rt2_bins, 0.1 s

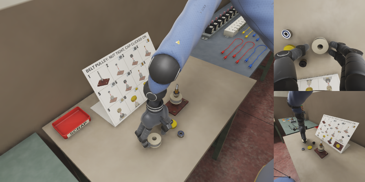R 554 -9 43, 1 0 -100, 35 94 0, 64, tips 0 -44 176, 15 42 178, -15 42 178. Base. Camera 276 385 743, 49 -55 -67, -78 -62 -7

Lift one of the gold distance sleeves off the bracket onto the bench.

0 128 123 145 128 128 128 186 128 128 128 128 128 128 128 128 128 128 128 128
